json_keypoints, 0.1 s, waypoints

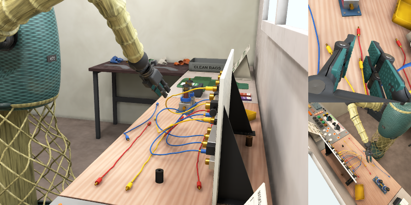R 622 249 179, 26 66 -70, 93 -37 0, 26. Camera 1089 -1113 527, -34 90 -27, 94 35 0
{"arm": {"points": [591.3, 169.8, 263.8, 600.9, 257.6, 179.3, 643.8, 240.7, 179.2]}}

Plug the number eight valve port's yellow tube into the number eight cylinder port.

{"arm": {"points": [568.6, 169.0, 252.5, 557.9, 256.7, 168.1, 603.6, 250.2, 168.1]}}
